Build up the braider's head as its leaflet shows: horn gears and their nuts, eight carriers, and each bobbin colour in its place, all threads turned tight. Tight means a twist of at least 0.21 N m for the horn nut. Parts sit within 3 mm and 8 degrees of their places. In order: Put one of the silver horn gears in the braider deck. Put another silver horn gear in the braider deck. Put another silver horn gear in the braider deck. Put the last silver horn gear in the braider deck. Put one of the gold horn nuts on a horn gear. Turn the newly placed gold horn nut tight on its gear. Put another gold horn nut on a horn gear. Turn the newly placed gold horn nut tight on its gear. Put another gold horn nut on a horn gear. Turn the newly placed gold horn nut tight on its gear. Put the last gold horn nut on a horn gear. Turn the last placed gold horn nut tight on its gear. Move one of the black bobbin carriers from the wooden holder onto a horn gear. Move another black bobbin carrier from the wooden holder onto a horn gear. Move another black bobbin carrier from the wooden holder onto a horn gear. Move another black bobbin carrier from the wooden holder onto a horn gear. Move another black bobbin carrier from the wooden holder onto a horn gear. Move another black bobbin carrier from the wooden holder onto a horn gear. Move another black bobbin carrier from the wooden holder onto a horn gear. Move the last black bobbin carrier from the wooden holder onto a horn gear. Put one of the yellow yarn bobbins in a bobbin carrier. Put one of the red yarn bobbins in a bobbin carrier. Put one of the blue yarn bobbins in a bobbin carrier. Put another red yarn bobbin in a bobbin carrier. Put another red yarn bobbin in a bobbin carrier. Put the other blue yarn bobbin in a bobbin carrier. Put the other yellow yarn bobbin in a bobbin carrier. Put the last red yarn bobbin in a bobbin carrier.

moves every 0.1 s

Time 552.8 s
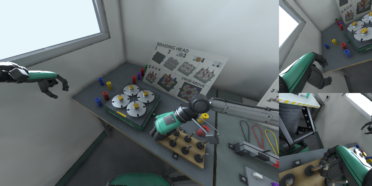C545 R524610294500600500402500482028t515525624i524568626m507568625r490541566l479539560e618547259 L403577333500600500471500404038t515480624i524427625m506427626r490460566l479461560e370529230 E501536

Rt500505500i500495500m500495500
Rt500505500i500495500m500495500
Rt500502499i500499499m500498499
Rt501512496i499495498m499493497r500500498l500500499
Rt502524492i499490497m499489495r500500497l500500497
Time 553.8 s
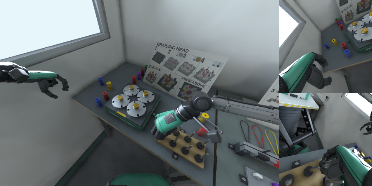C545 R524606294500600500401500483019t515530624i524565625m506563625r491540561l479540555e618546259 L403577333500600500471500404038t515480624i524427625m506427626r490460566l479461560e370529230 E501536

R499473503500505500500t502525490m499487494r499500497l500500498
R496463507500511500500
R492458516500517500500t502524491i498488496r500501497l500500498
R486462527500521500500m500488495l500501498e494487514
R481472538500524500500i498487496e487490524
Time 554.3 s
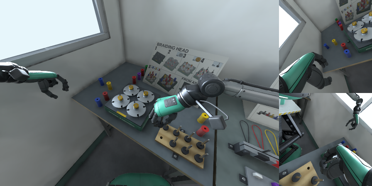C545 R521590300500600500400500504019t515530624i524565625m505563625r490541557l479540552e618541261 L403577333500600500471500404038t515480624i524427625m506427626r490460566l479461560e370529231 E501536

R478483545500526500500r500501499l500501499e483493529
R476493548500527500500
R475498549500528500500
R475501549501528500500r500501499l500501500
R476503549501527500500
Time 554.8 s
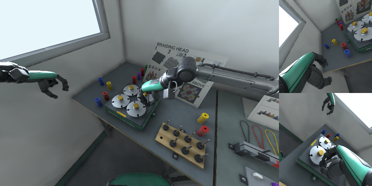C545 R508586326500600499415501552019t515530624i524565625m506563625r490542556l478542551e607540276 L403577333500600500471500404038t515480624i524427625m506427626r490460566l479461560e370529230 E501536

R476506548501524500500
R477508547501522500500e466501527
R480512540501517500500e470502522
R486514529502512500500
R492514516501507500500
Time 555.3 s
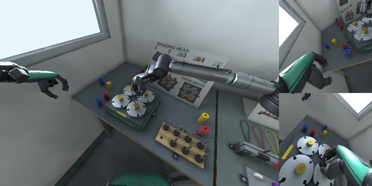C545 R498590345500600499434500576019t515530624i524565625m506563625r490543556l478542551e592540288 L403577333500600500471500404038t515480624i524427625m506427626r490460566l479461560e370529230 E501536

hold
hold
hold
hold
R501502500
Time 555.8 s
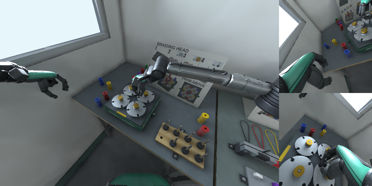C545 R498591346500600500435500576019t515530624i524565625m506563625r490543556l478542551e591541289 L403577333500600500471500404038t515480624i524427625m506427626r490460566l479461560e370529230 E501536

R502504500
R502504500
R501504500
R500503500
R500504500
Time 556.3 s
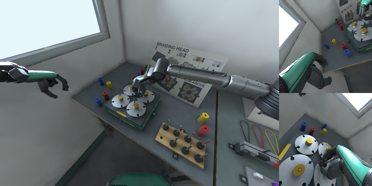C545 R498594346500600500435500576019t515530624i524565625m506563625r490543556l478542551e591542289 L403577333500600500471500404038t515480624i524427625m506427626r490460566l479461560e370529230 E501536

R500506500
R500508499
R500509500
R500508501
R500506501
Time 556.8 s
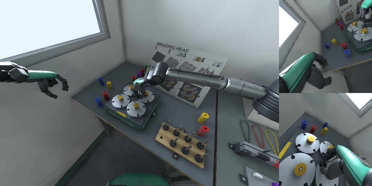C545 R498597346500600500435500576019t515529624i524564625m506562625r490543556l478542551e591544289 L403577333500600500471500404038t515480624i524427625m506427626r490460566l479461560e370529230 E501536

hold
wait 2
Rt501512497i499493498m500494498
Rt500501500i500501500m500500501
Rt500499500m500501500
Rt500499500i500502500m500502500
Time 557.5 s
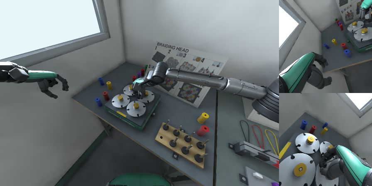C545 R498597346500600500435500576022t515527624i524566625m506563625r490543556l478542551e591544289 L403577333500600500471500404038t515480624i524427625m506427626r490460566l479461560e370529230 E501536

Rt500499500i500502500m500503500
Rt500498500i500503500m500503500
Rt500495500i500504500m500507500r500500503l501498502
Rm500508500r500499504l500499503
Rt499495500m500508500r500498507l501498506
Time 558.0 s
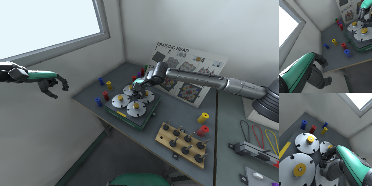C545 R498597346500600500435500576029t515525624i524570625m506569625r490542558l478541553e591544289 L403577333500600500471500404038t515480624i524427625m506427626r490460566l479461560e370529230 E501536

Rt499495500l500499504
R501495499r500500504
R501483499t500498500m500503500r500500504l500499503
R500470500t501506500i499498500m500498500r500500502
R499463500t501513498i499495499m500494499r500500499l501500500e499482502
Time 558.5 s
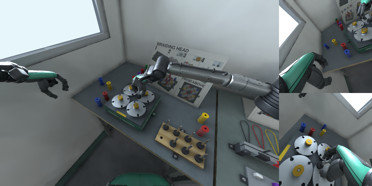C545 R498592346500600500435500576035t515522624i524570625m506574625r490541565l478539559e591542289 L403577333500600500471500404038t515480624i524427625m506427626r490460566l479461560e370529230 E501536

R501458499500497499500t500501500i499500500m500496500r500500501l500500501e501479501
R502453496500493499500e503479499
R507455489500488500500i500503501e509484495
R513460479500484500500t500497501
R521475467500480500500
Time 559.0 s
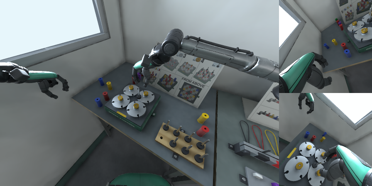C545 R502569340500600501423500564032t515523624i523570626m506570625r490541566l478539560e594534287 L403577333500600500471500404038t515480624i524427625m506427626r490460566l479461560e370529230 E501536

R526490458499477500500
R529506453499474500500
R530515452499472500500
R530520452499471500500
R529521452499470500500e525509468
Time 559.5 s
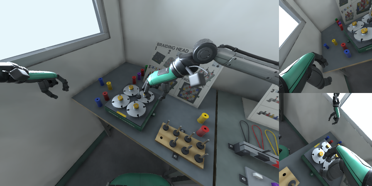C545 R516573317500600501403500523032t515523624i523570626m506570625r490541566l478539560e610538273 L403577333500600500471500404038t515480624i524427625m506427626r490460566l479461560e370529230 E501536

R529521452499471500500e522506468
R529521452499472500500e521504467
R529521452498474500500
R529522453498477500500
R525522459499482500500
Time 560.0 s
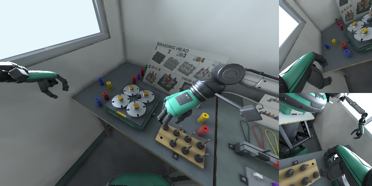C545 R530584294500600501402500479032t515523624i523570626m506570625r490541566l478539560e620540255 L403577333500600500471500404038t515480624i524427625m506427626r490460566l479461560e370529230 E501536

R520522467499487500500
R513527479499492500500
R506536490
R501540497
R500536500
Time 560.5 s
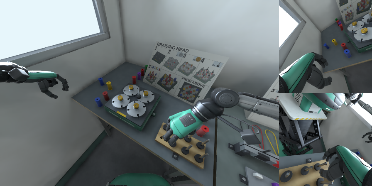C545 R534600287500600500405500470032t515523624i523570626m506570625r490541566l478539560e623542247 L403577333500600500471500404038t515480624i524427625m506427626r490460566l479461560e370529230 E501536

R500525500
hold
hold
R500499500
hold
R500501500
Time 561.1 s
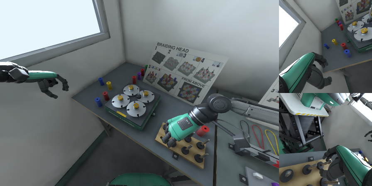C545 R535604287500600500405500470032t515523624i523570626m506570625r490541566l478539560e623544248 L403577333500600500471500404038t515480624i524427625m506427626r490460566l479461560e370529230 E501536

R501505500
R501509500
R500511500
R500511500
R500508500
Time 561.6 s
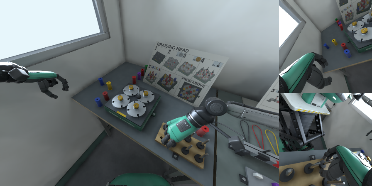C545 R535609287500600500405500470032t515523624i523570626m506570625r490541566l478539560e623545248 L403577333500600500471500404038t515480624i524427625m506427626r490460566l479461560e370529230 E501536

R500505500
hold
hold
Rt500505500i500494500m500496501
Rm500490501
Rt500506500i500494500m500493500
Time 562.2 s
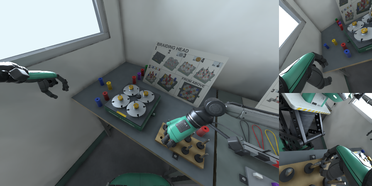C545 R535610287500600500405500470025t515525625i523566626m506564626r490541566l478539560e622546248 L403577333500600500471500404038t515480624i524427625m506427626r490460566l479461560e370529230 E501536

Rt500506500i500498500m500494500
Rt500506500
R500502499t501511497i500493498m500495498r500500499l501500499
Rt502522493i499488496m500490495r500500497l501500497
Rt502527490i498486495m500488494
R500499499t502525491r500500497
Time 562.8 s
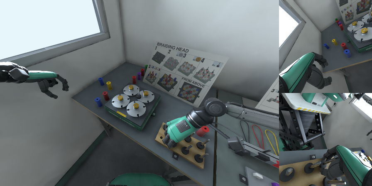C545 R535610287500600500405500470019t515528624i524563625m506561625r490541564l479539557e622546248 L403577333500600500471500404038t515480624i524427625m506427626r490460566l479461560e370529230 E501536

R500493499t503525491i498486496m499488495r500500497l501501497
R500485500t503521493i498488496m499489495
R498480501500502500500t502517495i498490497m499491496r499500497
R491477507500506500500t502516496m500492497r499500497l500500498e499493506
R479473515500513500500t502515496m500493497l500500498
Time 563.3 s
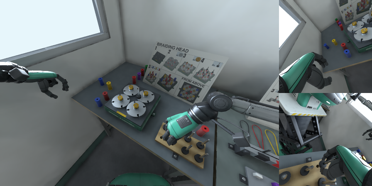C545 R532601289500600500403500475019t515528624i524564626m506560625r490540559l479540554e623544249 L403577333500600500471500404038t515480624i524427625m506427626r490460566l479461560e369529231 E501536

R469472523500519500500r500501497l500500498
R462476528500524500500l500501498
R458481531500527500500r500501498
R457484531500530500500t502518495m500493497r500501499l500501499
R457484531500531500500t502520494i498488497m500492497r500501499l500501499
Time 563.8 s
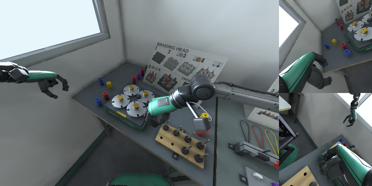C545 R515592301500600499401501514019t515528624i524564626m506560625r490541557l479541551e615545265 L403577333500600500471500404038t515480624i524427625m506427626r490460566l479461560e370529230 E501536

R457485532501532500500t502521493i498488496m500491496
R456486532501531500500r500501499e463497542
R456488532501530500500t502520494e458496541
R457494532501528500500e455498537
R460503530501524500500
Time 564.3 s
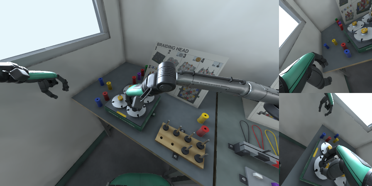C545 R491586319500600499424501565019t515528624i524563626m506560625r490543556l478542550e596544285 L403577333500600500471500404038t515480624i524427625m506427626r490460566l479461560e370529230 E501536

R468512523501519500500
R481519514501513500500
R492518507501508500500
R498511502
Rt501514497i499491498m499494498
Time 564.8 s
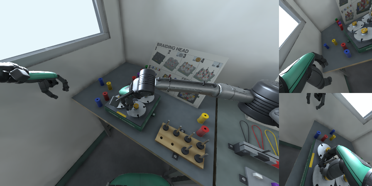C545 R484592324500600499435500576019t515528624i524563626m506560625r490543556l478542550e585548291 L403577333500600500471500404038t515480624i524427625m506427626r490460566l479461560e370529230 E501536

R501501500501500500500
R501500500
Rt501514496
R500500500t501513497i498492498m500496498
R501501501t501512497
R501503502i499492497
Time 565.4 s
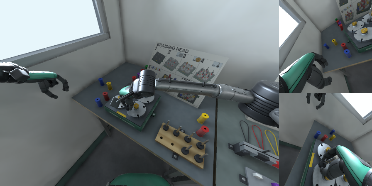C545 R484593325500600500435500576020t515527625i524564626m506560625r490543556l478542550e585548291 L403577334500600500471500404038t515480624i524427625m506427626r490460566l479461560e370529230 E501536

Rt501511497
R500502500
R500502500t501512497
R500504500t501514496i498492498
R500506500t502515496m500495498
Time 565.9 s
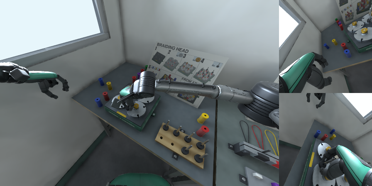C545 R484594325500600500435500576020t515527625i524563625m506560625r490543556l478542550e585549291 L403577334500600500471500404038t515480624i524427625m506427626r490460566l479461560e370529230 E501536

R500508499
R500509499
R500508500i499491497
R501505500
hold
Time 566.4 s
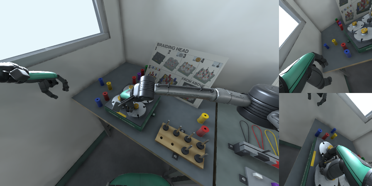C545 R484598325500600500435500576019t516527624i524563626m506560625r490543556l478542550e585551291 L403577334500600500471500404038t515480624i524427625m506427626r490460566l479461560e370529231 E501536

Rt501517496i498490497m500494498
Rt501519494i498488496m500493497
Rt501521494m500492497
R500502500t501511497i499494498m500496498
Rt500499500i499500500m499500500
Ri500501500m500501500
Rt500498500i500502500m500502500
Rt500498500i500502500m500503500
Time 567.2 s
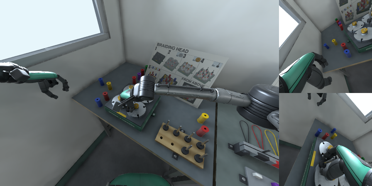C545 R484598325500600500435500576023t516526624i524565626m506561625r490543556l478542550e585551291 L403577334500600500471500404038t515480624i524427625m506427626r490460566l479461560e370529231 E501536

Rt500497500i500503500m500503500
Rt500494500i500505500m500508500r500500503l500499503
Rt499494500r500499504
Rt499494500m501507500r500498507l501498506
Rt499495501l500499503
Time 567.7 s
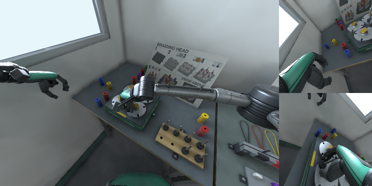C545 R484598325500600500435500576033t515522624i524570626m506569625r490541561l479540555e585551291 L403577334500600500471500404038t515480624i524427625m506427626r490460566l479461560e370529231 E501536

R501495499m501503501r500500504
R501483499i499500500r500500502l500500502e500489503
R500470500t499500500r500500502
R500463500t500504500m500499500
R502459498500497500500r500500502l500500502
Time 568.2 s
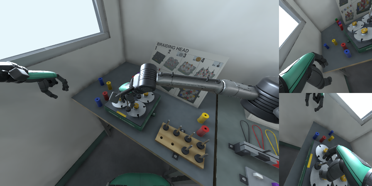C545 R485586325500600500435500576035t515521625i523571626m507571626r490541565l478540558e585546292 L403577333500600500471500404038t515480624i524427625m506427626r490460566l479461560e370529230 E501536

R507457494500493500500t500504500
R517463487500487499500
R530475478500482500500
R541489471499477500500
R547501467499473500500e548501462
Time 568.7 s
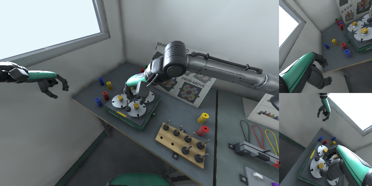C545 R495573317500600501419500559032t515523625i523571626m507571626r490541566l478540559e597540285 L403577333500600500471500404038t515480624i524427625m506427626r490460566l479461560e370529230 E501536

R547509466499470500500
R547513466499468500500
R547514466499467500500
R547514466499467500500
R547514467499468500500
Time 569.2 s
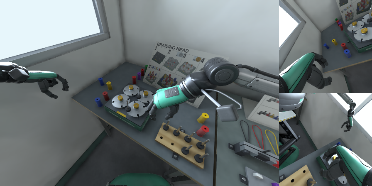C545 R521579298500600501400500503032t515523625i523571626m507571626r490541566l478540559e617542262 L403577333500600500471500404038t515480624i524427625m506427626r490460566l479461560e370529230 E501536

R547514468499469500500
R547514468499471500500
R546515467498475500500
R540516469498480499500
R530517475499486499500
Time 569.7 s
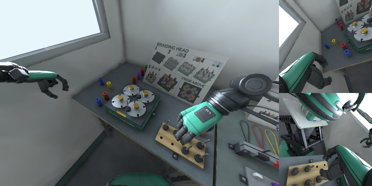C545 R542586283500600501408500462032t515523625i523571626m507571626r490541566l478540559e625538241 L403577333500600500471500404038t515480624i524427625m506427626r490460566l479461560e369529230 E501536

R519523484499492499500
R509535493
R503540498
R500536500
R500524500
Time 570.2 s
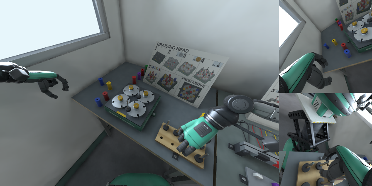C545 R546602280500600499410500457032t515523625i523571626m507571626r490541566l478540559e626539237 L403577333500600500471500404038t515480624i524427625m506427626r490460566l479461560e370529230 E501536

R500512500
hold
hold
hold
R500504499
R500509499
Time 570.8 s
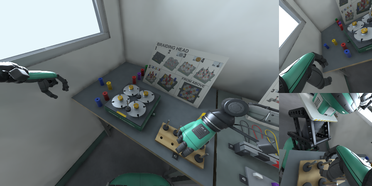C545 R546605280500600500409500458032t515523625i523571626m507571626r490541566l478540559e626540238 L403577333500600500471500404038t515480624i524427625m506427626r490460566l479461560e370529230 E501536

R500512499
R500511500
R500508500
R500505500
hold
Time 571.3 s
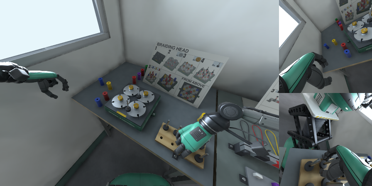C545 R546610280500600500409500457032t515523625i523571626m507571626r490541566l478540559e625542238 L403577333500600500471500404038t515480624i524427625m506427626r490460566l479461560e370529230 E501536

R500501500
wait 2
Rt500506500i500494500m500494500
hold
Ri500494500m500494500
Rt500507500i500494500m500494500
Rt500507500i500499500
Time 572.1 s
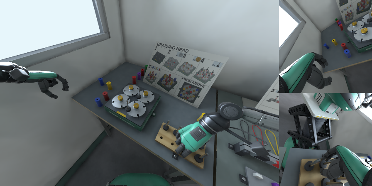C545 R546610280501600500409501458023t515526625i524565626m507564626r490541566l478540559e625542238 L403577333500600500471500404038t515480624i524427625m506427626r490460566l479461560e370529230 E501536

Rt501509498i500496499m500497499r500499499
Rt502519494i499492497m499494496r500500497l501500498
Rt502523491i499489496m499492495
R500498500t502519494i499491497m499493497r500500497l501501497
R500492499t502521494i498488497m500491497r500500497
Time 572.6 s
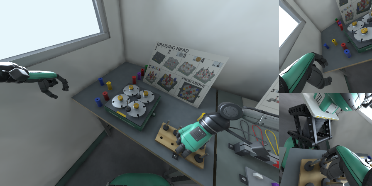C545 R546609280501600500409500458020t515529624i524564625m506563625r490540563l479540557e625542238 L403577333500600500471500404038t515480624i524427625m506427626r490460566l479461560e370529230 E501536

R500485500t503525492i497486496m500488496l500500498
R499480500500501500500i497485495m500488495r500500497l500500498
R497472503500503500500i498486495r500500497l500500498
R494461508500507500500t502522493i498487496m499490496l500501498
R489456515500510500500t502521493i498488496m499491496r500501497l500501498
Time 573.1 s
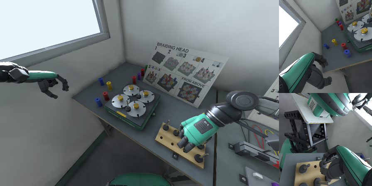C545 R544595282500600500407501463019t515529625i524563626m506562625r491540559l479541553e626539237 L403577333500600500471500404038t515480624i524427625m506427626r490460566l479461560e370529230 E501536

R481458524500512500500t502520494l500501498e497500520
R474467532500514500500i498489496l500501498e492504534
R467476536500516500500t502519494m500492497r499501499
R464485538500517500500i498489497r499501499
R462490540500518500500
